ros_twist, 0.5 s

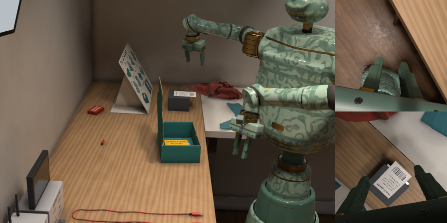R 22 -635 244, -26 -7 -96, -25 97 0, 76. L 457 73 143, 25 3 -97, 9 -100 -1, 28. Base. Camera 1600 1000 874, -61 -70 -37, -77 64 4

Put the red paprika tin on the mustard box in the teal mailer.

right_twist: {linear: {x: -0.002, y: 0.000, z: -0.001}, angular: {x: 0.00, y: 0.00, z: 0.00}}
right_gripper: {position: 0.076}
left_twist: {linear: {x: 0.000, y: 0.000, z: 0.000}, angular: {x: 0.00, y: 0.00, z: 0.00}}
left_gripper: {position: 0.028}
cmd_vel: {linear: {x: 0.025, y: -0.005}, angular: {z: 0.483}}
